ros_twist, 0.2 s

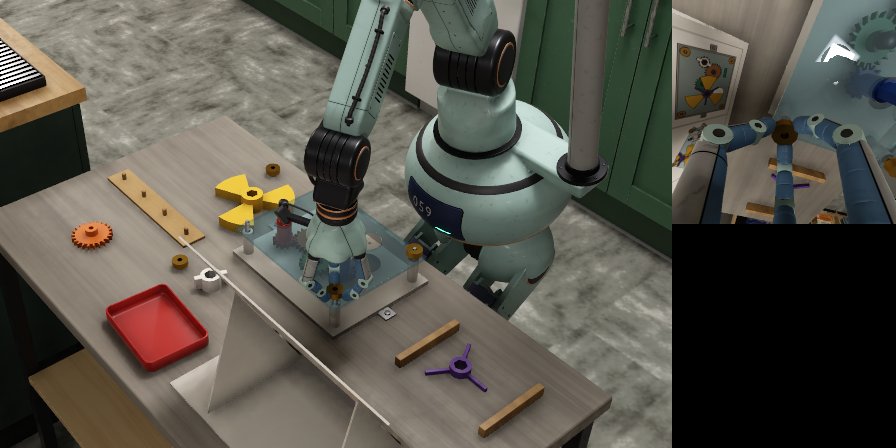R 425 171 75, -1 0 -100, -99 12 1, 22, tips 0 -19 145, 17 9 145, -15 10 145. Base. Camera 1171 1030 1115, -51 -59 -63, -77 64 2

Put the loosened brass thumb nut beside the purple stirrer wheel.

twist: {linear: {x: 0.003, y: 0.003, z: 0.009}, angular: {x: 0.00, y: 0.00, z: 0.00}}
gripper: {position: 0.007}
thumb: {thumb_x: 0.000, thumb_y: -0.009, thumb_z: 0.004}
index: {index_x: 0.003, index_y: 0.006, index_z: 0.004}
middle: {middle_x: -0.003, middle_y: 0.001, middle_z: -0.001}
cmd_vel: {linear: {x: 0.000, y: 0.000}, angular: {z: 0.00}}
